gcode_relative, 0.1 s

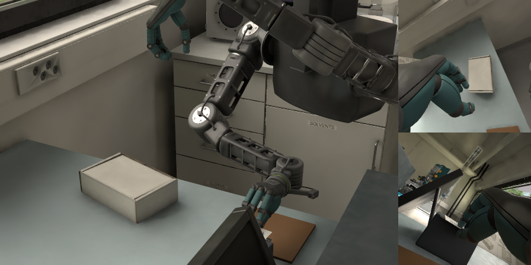R 508 250 80, 77 28 -58, 54 20 82, 4, tips 15 35 125, 21 53 126, 4 54 126, -13 52 122. L 519 -29 437, -20 26 -94, -59 74 33, 31, tips 15 -23 124, 21 -70 125, 4 -70 125, -12 -71 122. Base. Camera 1294 1048 859, -55 -71 -43, -79 62 -1

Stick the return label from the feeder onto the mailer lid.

T1 G91 G1 X0.0 Y0.0 Z0.0 A0.0 B0.0 C0.0 S0.0
T1 M100 (thumb) 0.5 6.6 -2.0
T1 M100 (index) 0.0 -2.3 -0.9
T1 M100 (middle) -0.1 -1.8 -0.8
